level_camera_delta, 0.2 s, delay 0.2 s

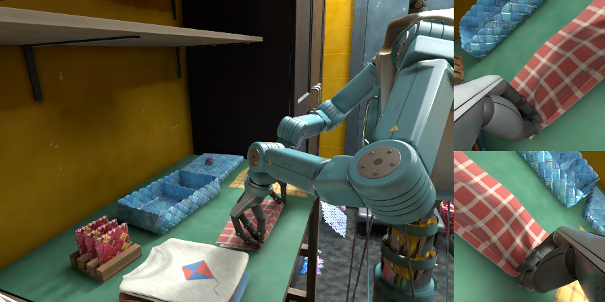R 145 436 874, 31 94 -14, -86 34 39, 0, tips 15 36 125, 22 50 125, 4 49 125. L 55 436 667, 31 94 -14, 86 -34 -38, 0, tips 14 -38 125, 22 -49 125, 4 -51 125. Base. Camera 1258, -1 30 96, 100 5 0

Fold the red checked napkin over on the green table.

R507496497500500500501t501498498i500508501m500511500 L506496497t502504499i499492501m500490500
